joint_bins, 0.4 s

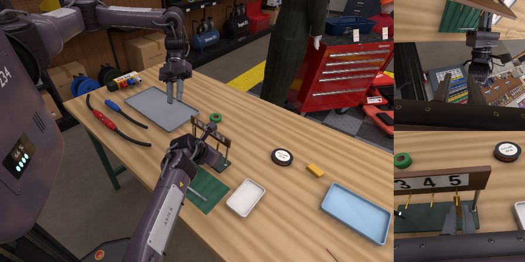R joints 35 2 -70 79 -5 -52 -131, 530 193 918, 60 39 -69, 54 -84 0, 7. L joints 89 78 -93 92 -83 53 -29, 404 301 1101, -17 -78 -60, 75 -50 43, 28. Torso joints 826. Camera 356 -288 1484, 15 73 -67, 98 -21 0

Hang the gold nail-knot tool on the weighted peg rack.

129 126 129 123 127 130 128 11 128 128 128 128 128 128 128 65 128
